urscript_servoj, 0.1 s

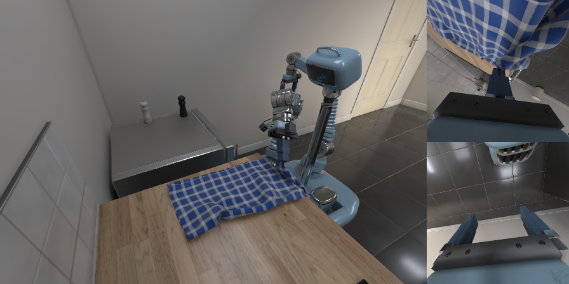R joints -12 12 16 63 -23 113 21, 425 -203 931, 0 0 -100, 0 100 0, 94. L joints 105 -50 -21 100 -25 65 57, -194 388 987, -64 41 -66, -14 -90 -42, 2. Torso joints 238. Camera -575 806 1405, 77 -33 -55, -41 -91 -4
servoj([-0.2045, 0.2030, 0.2871, 1.1081, -0.3970, 1.9809, 0.3584]) # right
rq_move(0) # right
servoj([1.8380, -0.8758, -0.3651, 1.7529, -0.4350, 1.1321, 1.0005]) # left
rq_move(250) # left
set_torso([0.238])

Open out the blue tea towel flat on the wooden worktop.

servoj([-0.2051, 0.2031, 0.2873, 1.1078, -0.3979, 1.9813, 0.3588]) # right
servoj([1.7919, -0.7263, -0.3243, 1.6901, -0.4293, 1.1781, 0.9786]) # left
rq_move(241) # left
